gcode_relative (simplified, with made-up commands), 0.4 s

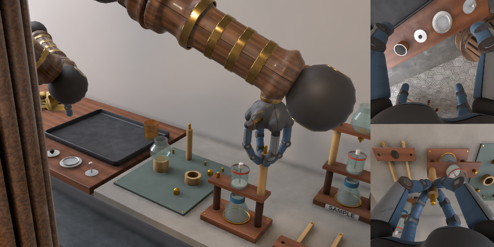R 438 -524 1019, 0 0 -100, 87 49 0, 17, tips 0 -16 178, 17 0 178, 0 20 179, -19 0 178. L 560 332 995, 0 0 -100, 0 -100 0, 195, tips 0 110 179, 110 0 179, 0 -110 179, -110 0 179. Base. Camera -626 -664 1592, 86 31 -41, 35 -94 2

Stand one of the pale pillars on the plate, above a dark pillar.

T1 G91 G1 X0.4 Y-0.5 Z-0.6 A0.0 B0.0 C0.0 S19.3
T1 M100 (thumb) 0.0 -25.5 15.0
T1 M100 (index) 34.6 -0.9 23.3
T1 M100 (middle) 0.9 36.7 25.0
T1 M100 (ring) -36.0 -1.9 24.3
